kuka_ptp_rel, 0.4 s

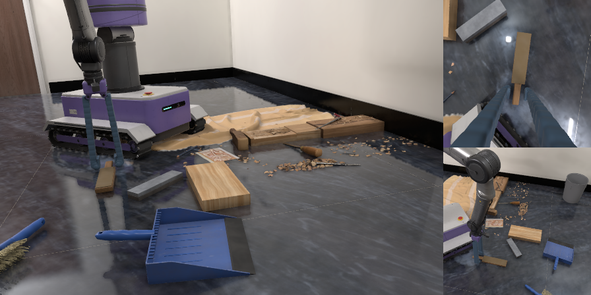R joints 59 104 96 3 -16 -16, 233 -356 32, -5 5 -100, -72 -69 0, 54. Torso joints 24. Camera 1318 -1278 472, -51 81 -29, 86 51 -6

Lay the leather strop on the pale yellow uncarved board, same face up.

PTP_REL {A1 0.09, A2 0.85, A3 -1.39, A4 -0.01, A5 0.67, A6 -0.08}
GRIP(50.6)
